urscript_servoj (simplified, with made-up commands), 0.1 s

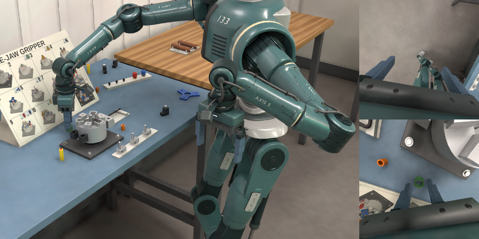R joints 82 15 -113 48 -78 66 -139, 596 -159 32, 0 0 -100, 15 99 0, 36. L joints -43 65 64 135 90 -116 61, 232 420 238, -1 -1 -100, 58 -82 0, 110. Torso joints 482. Base. Camera 603 1492 945, -21 -85 -48, -97 23 3
right: servoj([1.4349, 0.2559, -1.9808, 0.8336, -1.3632, 1.1515, -2.4297])
right: rq_move(171)
left: servoj([-0.7475, 1.1414, 1.1130, 2.3633, 1.5785, -2.0189, 1.0590])
left: rq_move(0)
set_torso([0.482])
set_base([0.000, 0.000, 0.0000])

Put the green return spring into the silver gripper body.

right: servoj([1.4198, 0.2465, -1.9811, 0.8164, -1.3666, 1.1412, -2.4345])
set_base([0.000, 0.000, 0.0001])
